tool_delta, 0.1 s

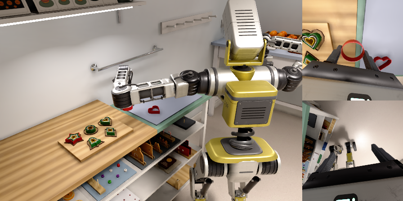R 594 521 1257, 0 100 0, 100 0 3, 110. L -156 648 1177, 0 100 0, 83 0 56, 64. Base. Camera 722, -1 47 88, 100 3 0

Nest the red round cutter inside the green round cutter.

R500500500 L492444500501500498494 B500500500
